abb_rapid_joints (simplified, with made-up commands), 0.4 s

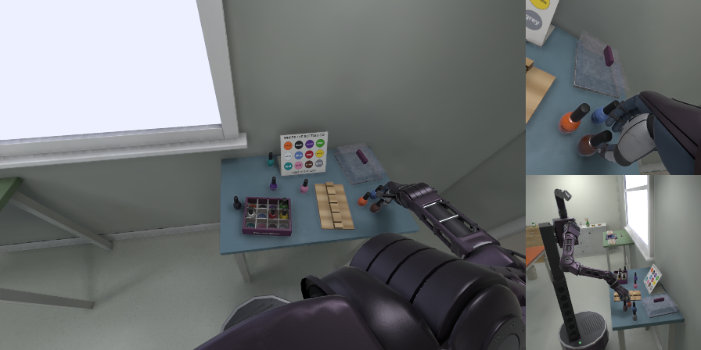R joints -43 50 30 87 35 -39 43, 244 -592 82, 0 0 -100, 64 -77 0, 23, tips 12 21 104, 20 57 105, 6 57 105, -8 34 55, -18 33 50. Torso joints 806. Base. Camera 115 -38 719, 54 -27 -80, -46 -89 0
MoveAbsJ [-42.9,49.9,29.9,86.8,35.2,-39.4,43.0], v10, fine, tool0;
g_MoveTo 23.2;
Set_thumb [12.4,21.4,104.1];
Set_index [19.8,57.1,105.0];
Set_middle [5.6,57.3,105.1];
Set_ring [-8.1,33.8,55.2];
Set_little [-17.6,33.1,49.9];
Set_torso [805.7];
Set_base [0.0,0.0,0.0];

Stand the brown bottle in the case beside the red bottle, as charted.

MoveAbsJ [-40.9,49.4,27.9,84.6,34.5,-38.1,42.6], v30, fine, tool0;
g_MoveTo 17.0;
Set_thumb [12.8,24.0,105.1];
Set_index [19.8,55.1,105.0];
Set_middle [5.6,54.3,105.1];
Set_ring [-8.1,34.0,54.4];
Set_little [-17.4,33.1,50.1];
